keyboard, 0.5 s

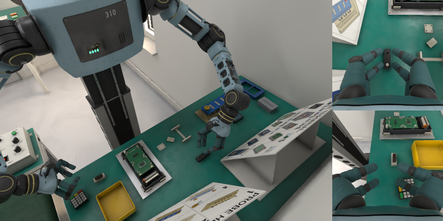R -364 676 318, 63 64 45, 58 0 -81, 34, tips 19 -25 110, 19 25 110, -19 25 109, -19 -25 109. L 116 677 424, -48 80 -36, -59 0 81, 18, tips 19 17 131, 19 -18 131, -19 -17 131, -19 17 131. Base. Camera 741, -4 73 68, 100 6 0

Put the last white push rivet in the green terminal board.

L> f20 s1 x1
